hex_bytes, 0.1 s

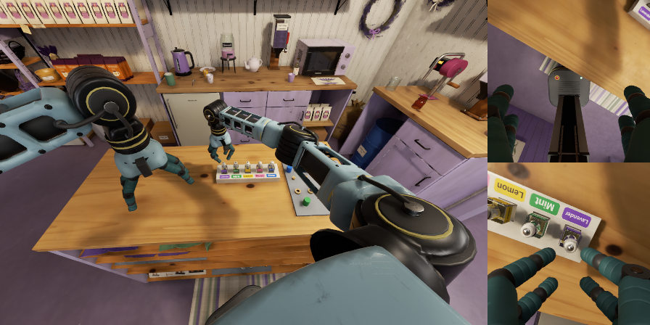R -96 515 522, 0 100 0, -91 0 -41, 25, tips 19 -21 131, 19 20 131, -19 20 131, -19 -20 131. L -198 324 224, 0 100 0, 84 0 54, 112, tips 19 66 131, 19 -66 131, -19 -66 131, -19 66 131. Head -33 47. Camera 637, 0 73 68, 100 0 0

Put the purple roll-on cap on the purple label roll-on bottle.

8617677CE7FF7FA727AE0800800800800800800800800800800800800800800800800800800000800800800800800800800800800800800800800800
